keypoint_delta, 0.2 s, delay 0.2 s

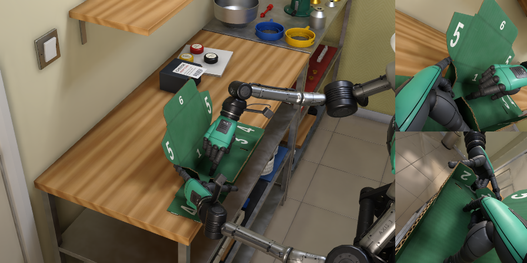R 85 1010 1229, -11 99 5, -44 -1 -90, 71, tips 15 -12 122, 15 103 124, 7 44 74, -10 40 67, -21 39 60. L 54 988 1128, 43 32 85, 89 1 -45, 96, tips 14 31 114, 26 -144 96, 6 -44 74, -10 -40 66, -19 -38 57. Base. Camera 1863, 1 59 81, 100 -2 0

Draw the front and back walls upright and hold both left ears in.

R499513501497500487511502515t504505501i503489503m500500501r500500500l500500500 L498521503497494502506497499t501498501i500510511m500500500r500500501l498499503
